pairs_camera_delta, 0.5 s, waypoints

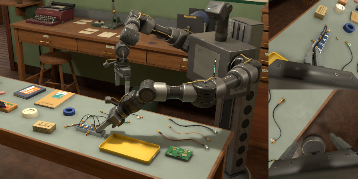R -64 -12 1951, -2 92 40, -44 -36 82, 110. L -154 172 1635, -74 58 33, 11 -39 92, 7. Camera 849, 2 -92 -40

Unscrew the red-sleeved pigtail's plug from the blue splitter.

R: position x=+0 y=+0 z=-1 | L: position x=+0 y=-2 z=+1 rotation rx=+0.9 ry=-28.5 rz=-12.1 grip=+15
